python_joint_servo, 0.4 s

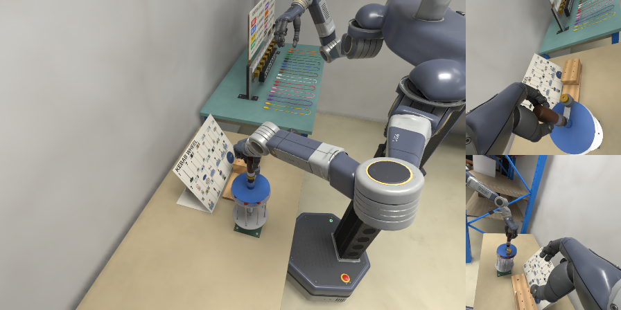R joints 84 67 -34 108 116 -102 -1, 331 -291 1371, 0 42 -91, 79 55 26, 56, tips 15 11 124, 24 82 125, 7 82 126, -10 40 66, -21 39 60. L joints 52 92 -106 99 105 -40 -27, 469 124 1125, 0 1 -100, -43 90 1, 24, tips 16 -27 124, 24 -66 126, 6 -66 125, -10 -42 57, -22 -41 52. Torso joints 780. Base. Camera 474 711 1753, 7 -71 -71, -100 -6 -4
right.servo_j([1.475, 1.170, -0.587, 1.893, 2.030, -1.781, -0.017])
right.gripper.move(0.056)
right.move_thumb(0.015, 0.011, 0.124)
right.move_index(0.024, 0.082, 0.125)
right.move_middle(0.007, 0.082, 0.126)
right.move_ring(-0.010, 0.040, 0.066)
right.move_little(-0.021, 0.039, 0.060)
left.servo_j([0.903, 1.604, -1.849, 1.731, 1.837, -0.691, -0.465])
left.gripper.move(0.024)
left.move_thumb(0.016, -0.027, 0.124)
left.move_index(0.024, -0.066, 0.126)
left.move_middle(0.006, -0.066, 0.125)
left.move_ring(-0.010, -0.042, 0.057)
left.move_little(-0.022, -0.041, 0.052)
torso.move(0.780)
base.move(0.000, 0.000, 0.000)

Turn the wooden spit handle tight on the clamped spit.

right.servo_j([1.469, 1.182, -0.582, 1.886, 2.034, -1.781, -0.010])
right.move_middle(0.007, 0.083, 0.126)
left.servo_j([0.728, 1.474, -1.683, 1.367, 2.128, -1.256, -1.366])
left.gripper.move(0.009)
left.move_thumb(0.015, -0.040, 0.121)
left.move_index(0.023, -0.058, 0.124)
left.move_middle(0.006, -0.060, 0.123)
left.move_ring(-0.010, -0.043, 0.056)
left.move_little(-0.021, -0.042, 0.051)
torso.move(0.777)
